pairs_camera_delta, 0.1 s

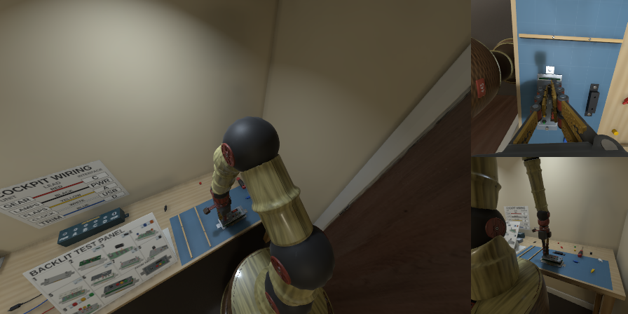R -66 337 872, 0 71 70, -57 -58 59, 8. Base. Camera 1774, 0 -71 -71

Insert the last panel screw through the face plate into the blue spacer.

position x=+0 y=-2 z=-1 rotation rx=+0.5 ry=+0.1 rz=-0.1 grip=+40 | base forward=+0 left=+0 turn_left=+0.0
